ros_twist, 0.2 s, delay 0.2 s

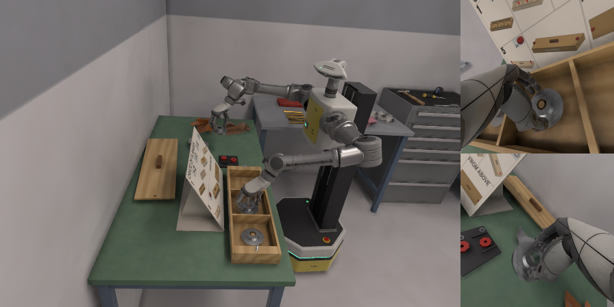R 660 -15 153, 0 -1 -100, 93 35 -1, 40, tips 13 19 134, 26 75 135, 7 76 135, -11 47 60. L 562 524 42, 0 0 -100, -94 -35 0, 65, tips 12 -10 134, 26 -91 136, 7 -91 136, -11 -44 71. Base. Camera 796 1478 866, -12 -85 -51, -99 10 7

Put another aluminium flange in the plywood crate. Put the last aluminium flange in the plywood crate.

right_twist: {linear: {x: -0.071, y: 0.161, z: 0.003}, angular: {x: 0.01, y: -0.03, z: 0.21}}
right_gripper: {position: 0.025}
right_thumb: {thumb_x: 0.000, thumb_y: 0.000, thumb_z: 0.000}
right_index: {index_x: 0.000, index_y: 0.000, index_z: 0.000}
right_middle: {middle_x: 0.000, middle_y: 0.000, middle_z: 0.000}
right_ring: {ring_x: 0.000, ring_y: 0.000, ring_z: 0.000}
left_twist: {linear: {x: -0.002, y: -0.001, z: 0.074}, angular: {x: 0.00, y: 0.00, z: 0.00}}
left_gripper: {position: 0.065}
left_thumb: {thumb_x: 0.000, thumb_y: 0.000, thumb_z: 0.000}
left_index: {index_x: 0.000, index_y: 0.000, index_z: 0.000}
left_middle: {middle_x: 0.000, middle_y: 0.000, middle_z: 0.000}
left_ring: {ring_x: 0.000, ring_y: 0.000, ring_z: 0.000}
cmd_vel: {linear: {x: 0.000, y: 0.000}, angular: {z: 0.00}}
